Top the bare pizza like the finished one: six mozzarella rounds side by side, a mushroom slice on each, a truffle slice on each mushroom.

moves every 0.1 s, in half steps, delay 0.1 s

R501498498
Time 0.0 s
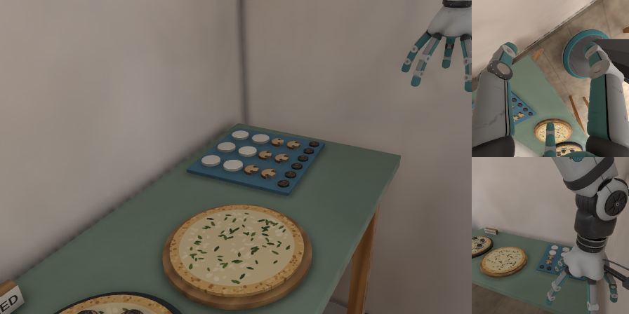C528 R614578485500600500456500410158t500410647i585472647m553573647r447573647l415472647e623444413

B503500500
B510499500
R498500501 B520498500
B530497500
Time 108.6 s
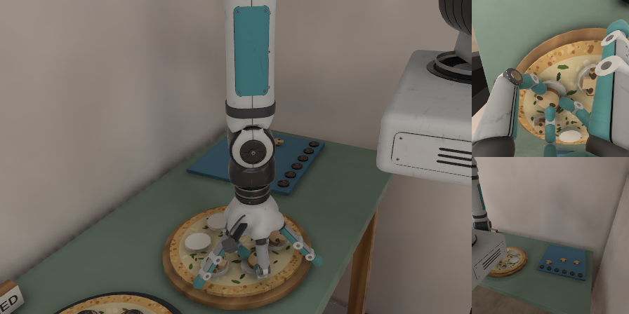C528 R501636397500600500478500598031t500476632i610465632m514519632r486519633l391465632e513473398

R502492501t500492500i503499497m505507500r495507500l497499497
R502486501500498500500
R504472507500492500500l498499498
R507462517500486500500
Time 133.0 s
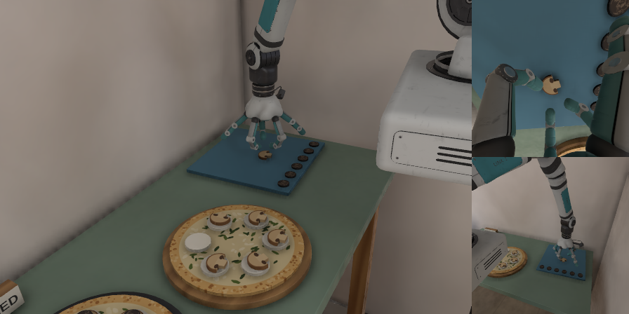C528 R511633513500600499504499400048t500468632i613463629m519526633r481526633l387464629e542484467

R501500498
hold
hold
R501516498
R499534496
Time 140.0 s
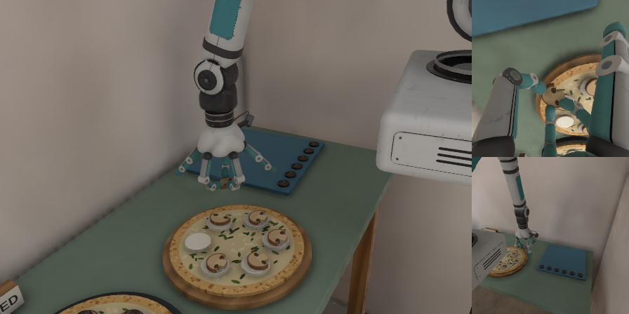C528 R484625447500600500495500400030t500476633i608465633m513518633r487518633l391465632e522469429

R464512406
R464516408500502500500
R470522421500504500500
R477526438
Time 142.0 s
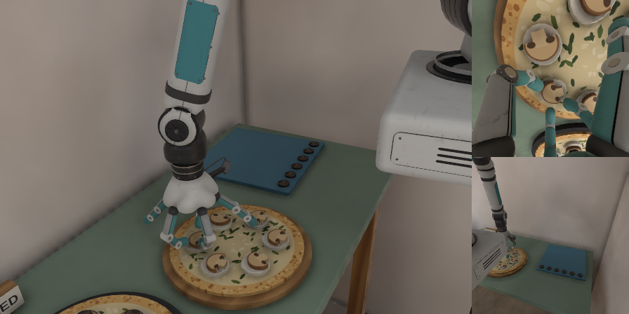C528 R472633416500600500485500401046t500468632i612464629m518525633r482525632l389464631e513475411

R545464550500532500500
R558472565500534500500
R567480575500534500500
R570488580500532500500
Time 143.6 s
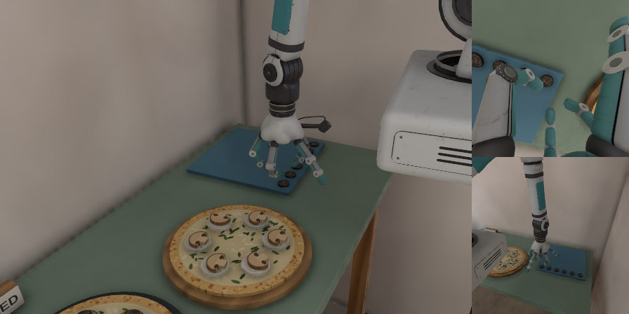C528 R520631472500600499410500456047t500468632i613464629m519526633r481525632l389464631e538470453

R502510501
hold
R501500498500500500500
hold
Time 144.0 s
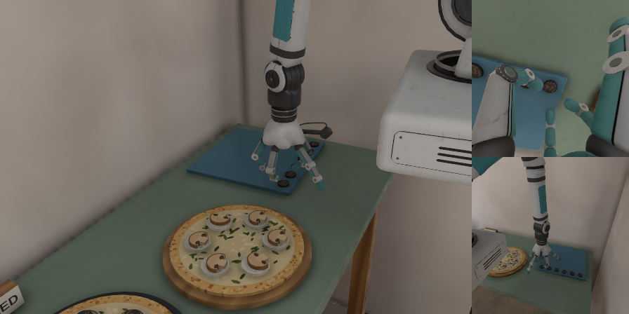C528 R521634473500600500408500462047t500468632i613464629m519526633r481525632l389464631e538473455

R502498499
R500500500t500501500m499499500r501499500
R500516500t500504500m497496500r503496500
R502532499
R502534501
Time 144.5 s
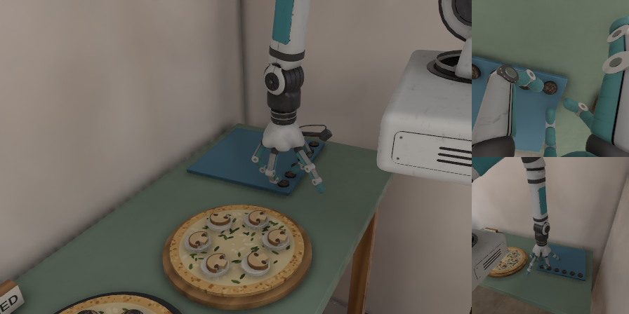C528 R521637473500600500408500462043t500471633i613464629m517524633r483523632l389464631e537474455

R501526502
R502518499t500502500i499500501l499499499
R501514498i500500501m499499500l498499497
R502508499l498499498
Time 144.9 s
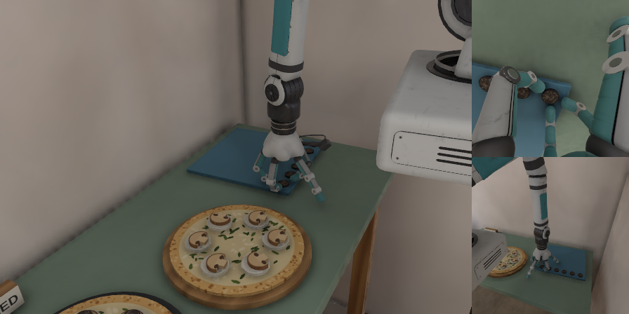C528 R521642473500600500408500462038t500473632i612464629m516522633r484522632l389464631e535479458

hold
Ri499500501l499500499
Ri498501502
Rl501501501
Rl502501502
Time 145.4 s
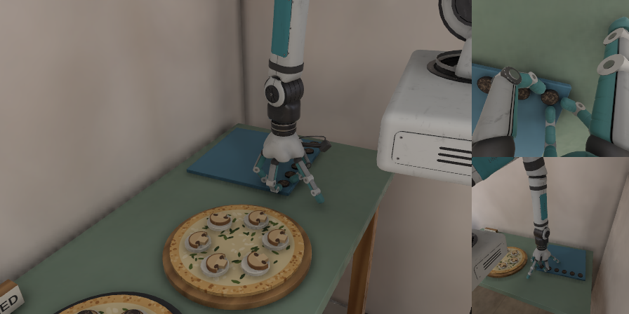C528 R521643473500600500408500462036t500474632i611464631m515521632r485521632l389464631e535480458

hold
Ri498500501l502501502
hold
Ri498500501
Rl500499500
hold
R502502499
R502500499
R502498499
hold
R502496499
hold
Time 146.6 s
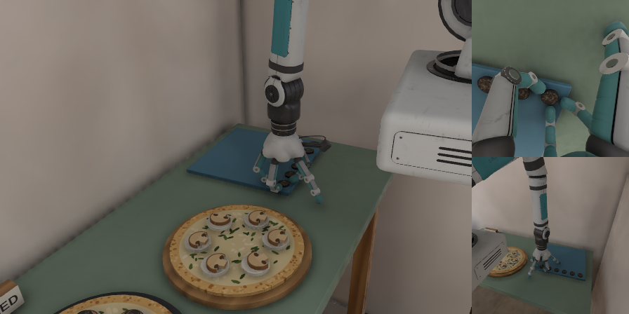C528 R521642473500600500408500462036t500474632i608465633m515521632r484521632l390464632e535480458

R502496499t500501500r500499500
hold
R500496500t500503500i505499496m498497500r502498500l497500497
R500496500t500506500m496495500r504496500
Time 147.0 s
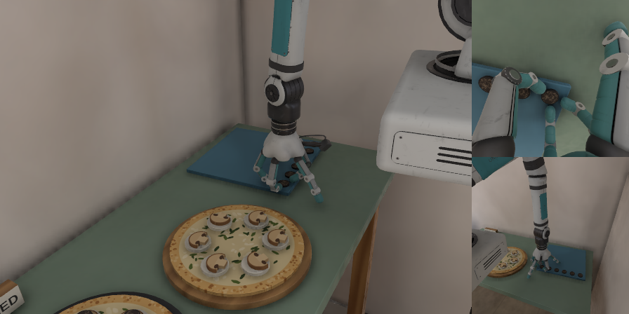C528 R521642473500600500408500462036t500475632i608465633m515521633r484521632l390464632e535480458

R502496499t500508500m494492500r505493500
R502496499t500504500m497496500l497499497
Rt500504500m497496500r503496500
R502498499t500499500m499499499r501500500
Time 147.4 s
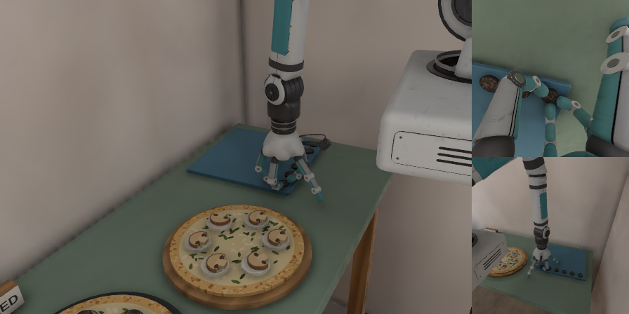C528 R521641473500600500408500462021t500482632i613464629m511515633r489515632l391465632e535479458

Rt500501500i498500502m499498499l498499498
Ri497501503r500499500
R502498499r500499500l499500499
R502490499
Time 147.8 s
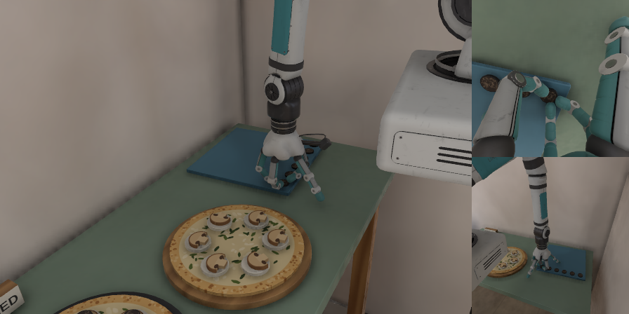C528 R521641473500600500408500462019t500482633i612464630m510513633r490515633l390464632e535479458

R501480498i498500501
R503476497i498500501m499499500
R504476499t500501500i503499497r501499500l496498496
R502484499
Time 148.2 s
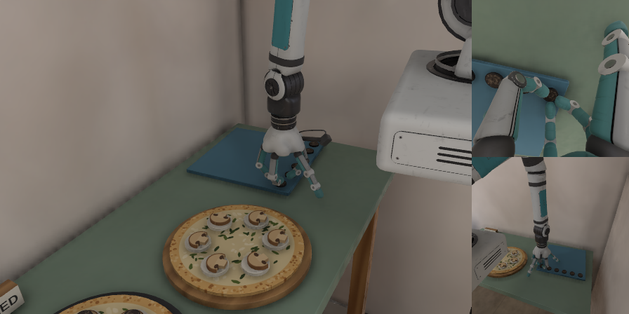C528 R521638473500600500408500462017t500483633i609464633m509513632r490514632l392465634e536476456

Ri502500499l497499497
R502498499t500502500i502500499r501499500l496499497
Rt500501500i499500501l497499498
Rt500499500i500500499m502502500r499501500l497499497
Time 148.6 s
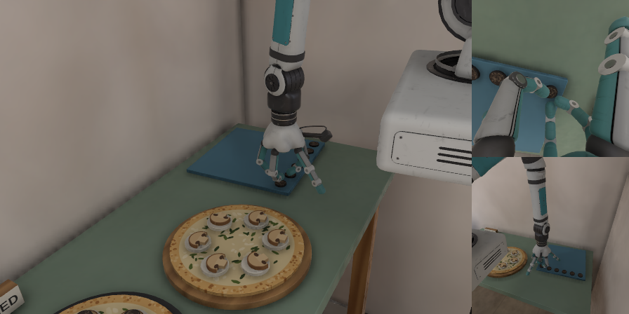C528 R521636473500600500408500462015t500484633i613464630m509512632r491513633l390464632e537474455

R502496499500504500500t500494500m504505500r497504500
R500492500500510500500t500491500i503499497m505507500r495507500
R498488501500512500500t500491500m505507500r495507500l498499498
R496486501500514500500t500495500i504499496
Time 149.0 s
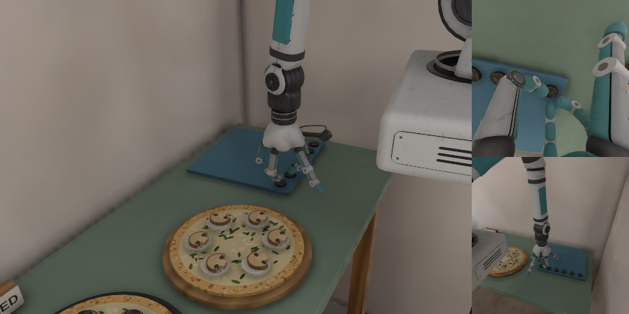C528 R521635473500600500406500465024t500479633i609465632m512516632r489516632l389464631e537474455

R496490501500514500500i503499497
R496496501500512500500l499500499
R496500501500508500500i503499497
R498502501
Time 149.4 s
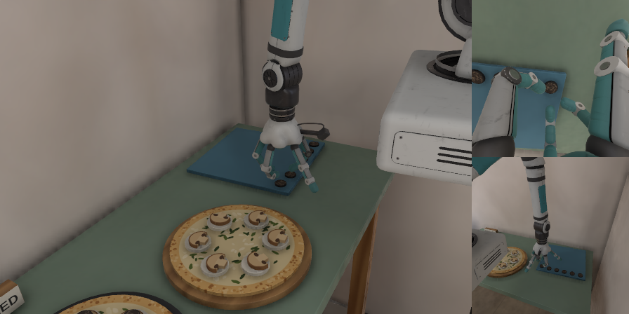C528 R520634474500600500403500475035t500474633i611464631m515521632r485520632l387463629e537473454

hold
Rl498499498
hold
hold
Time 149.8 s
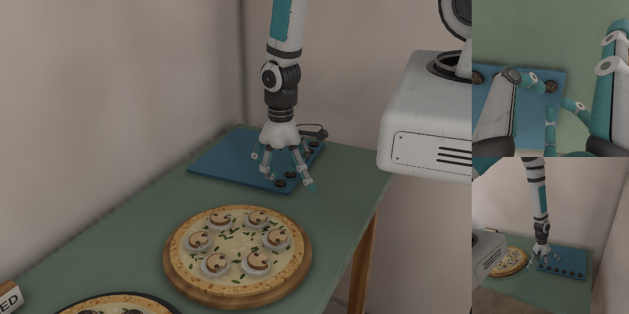C528 R519634474500600500403500476035t500474633i612464630m515521632r485521632l388464630e537473454

R502516499
R502534499
R502534499
R502526499
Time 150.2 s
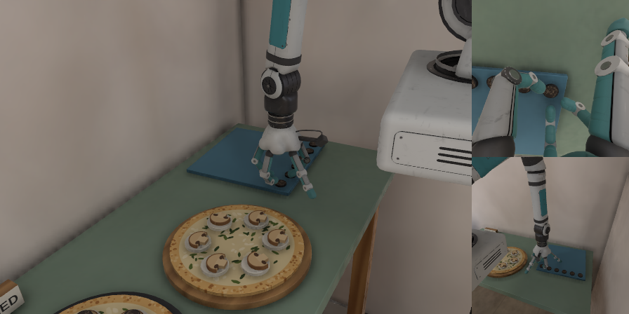C528 R519639474500600500403500476035t500474633i612464630m515521632r485521632l387463629e536476456

R502518499501500502500
R504514499
R502508499
hold
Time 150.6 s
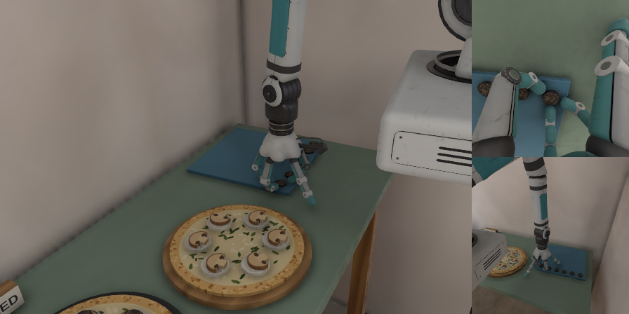C528 R519643474500600500403500476035t500475632i612464630m515521632r485520632l387463629e534480458

Rm500501501r499501501
Rt500499501
Rt500501501i501499499m499500501r500499501
Rt500504501m497497501r502497501
Rt500508501m495494501r504494501
Rt500509501i501500499m494492501r506492501
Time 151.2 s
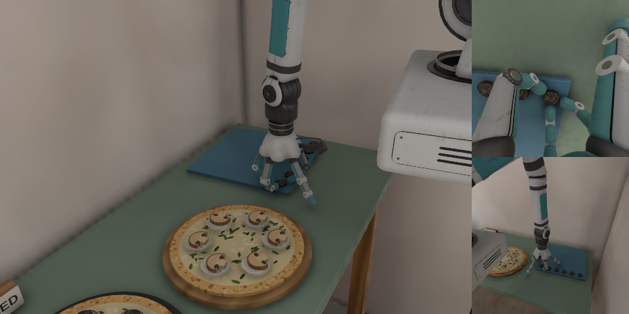C528 R519643474500600500403500476030t500477632i612463630m514519632r486519632l387463629e534480458

Rt500499500m500499500r500499500l501501501
Rt500500499i499501501m499499500r501499500l502501502
Rt500501499m499499499r501499499
Rl502500502
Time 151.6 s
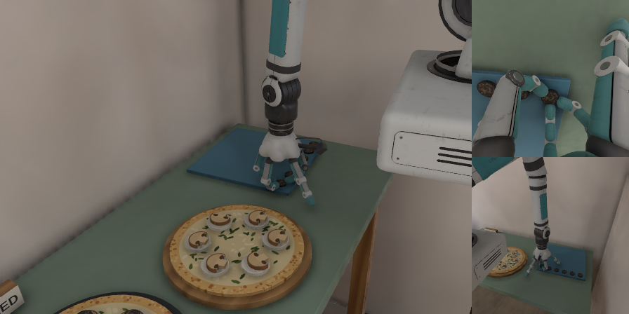C528 R519643474500600500403500476022t500480632i610464632m511515632r489515632l388464630e534480458

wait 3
R504502499
R504500499
R504498499
Ri501499499
R503496497
hold
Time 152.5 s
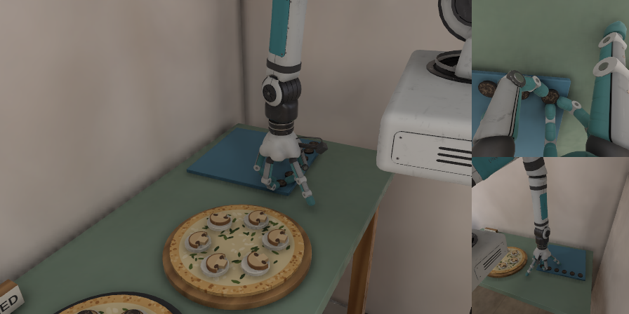C528 R519642474500600500403500476022t500481632i609465633m511516633r489515633l390464632e534480458

R502496499
hold
hold
R502496499
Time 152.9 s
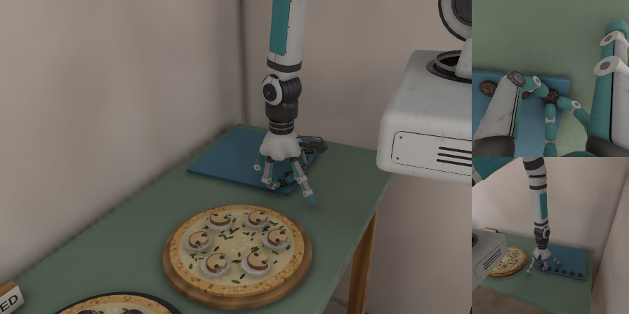C528 R520642474500600500403500476022t500481632i610464632m511515633r489515633l390464632e535480458

hold
hold
R502496499
hold
